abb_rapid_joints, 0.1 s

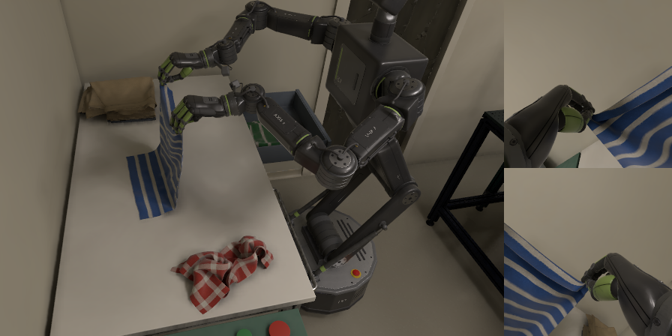R joints 92 43 -97 100 12 -55 85, 668 -161 1104, 65 0 -76, 76 7 65, 0, tips 15 57 117, 22 58 126, 5 59 126, -13 50 122, -28 52 109. L joints 73 32 -69 99 7 -65 66, 666 103 1117, 66 0 -75, -75 7 -66, 0, tips 19 -55 118, 23 -61 127, 4 -51 124, -13 -48 122, -28 -51 109. Torso joints 449. Base. Camera 749 996 1759, -25 -71 -66, -96 27 6
T_ROB_R: MoveAbsJ [92.1,42.5,-96.5,100.4,12.0,-54.9,85.1], vmax, fine, tool0;
T_ROB_R: g_MoveTo 0.0;
T_ROB_R: Set_thumb [14.8,57.3,116.7];
T_ROB_R: Set_index [22.1,58.2,126.2];
T_ROB_R: Set_middle [4.7,58.6,126.4];
T_ROB_R: Set_ring [-12.6,50.0,121.8];
T_ROB_R: Set_little [-27.9,52.1,109.5];
T_ROB_L: MoveAbsJ [73.3,31.8,-69.2,99.1,7.4,-65.4,66.1], vmax, fine, tool0;
T_ROB_L: g_MoveTo 0.0;
T_ROB_L: Set_thumb [18.6,-55.4,118.2];
T_ROB_L: Set_index [23.0,-61.1,127.1];
T_ROB_L: Set_middle [4.5,-50.9,123.8];
T_ROB_L: Set_ring [-12.6,-48.5,121.8];
T_ROB_L: Set_little [-28.0,-51.1,109.4];
Set_torso [449.0];
Set_base [0.0,0.0,0.0];

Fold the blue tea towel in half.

T_ROB_R: MoveAbsJ [90.8,44.2,-97.0,104.6,12.7,-57.4,85.5], vmax, fine, tool0;
T_ROB_R: Set_thumb [20.9,79.7,101.1];
T_ROB_R: Set_index [19.4,32.1,113.0];
T_ROB_R: Set_middle [5.0,43.3,118.4];
T_ROB_R: Set_ring [-12.6,50.5,121.8];
T_ROB_R: Set_little [-27.8,52.1,109.5];
T_ROB_L: MoveAbsJ [71.4,33.4,-69.8,103.3,8.1,-68.4,66.9], vmax, fine, tool0;
T_ROB_L: Set_thumb [20.9,-79.9,100.9];
T_ROB_L: Set_index [19.0,-29.7,112.0];
T_ROB_L: Set_middle [5.3,-41.8,119.0];
Set_base [0.0,0.1,0.0];
